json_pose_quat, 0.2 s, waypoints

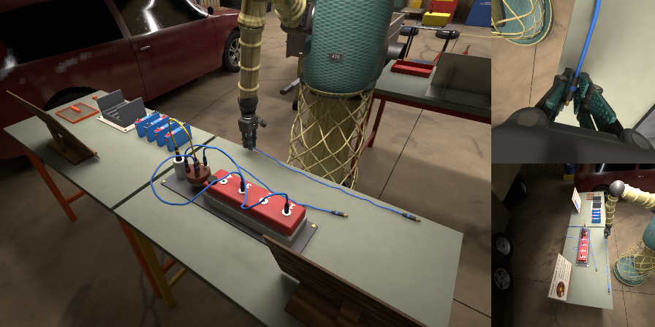R 485 -299 57, 0 0 -100, 98 -21 0, 14. Camera 1478 141 815, -71 -33 -63, -40 92 -4
{"arm": {"position": [0.485, -0.299, 0.057], "rotation": [0.000, 0.779, 0.627, 0.001], "gripper": 0.014}}

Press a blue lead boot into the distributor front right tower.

{"arm": {"position": [0.486, -0.300, 0.058], "rotation": [0.001, 0.780, 0.625, 0.006], "gripper": 0.000}}
